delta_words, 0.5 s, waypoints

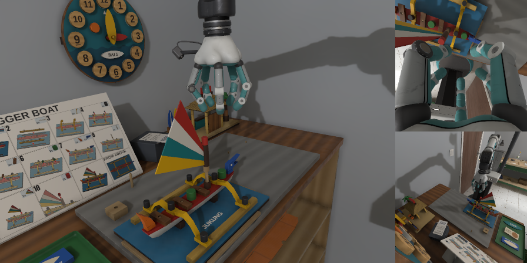R 42 154 598, 0 100 0, 97 0 23, 60, tips 0 -38 147, 36 -11 147, 21 30 146, -23 31 147, -36 -11 147. Base. Camera 432, -2 35 94, 100 6 0

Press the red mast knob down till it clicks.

R right 85 up 1 away 73 tipaway 0 open 1t500501500i500499499m501501500r500501500l500500500 B500500500
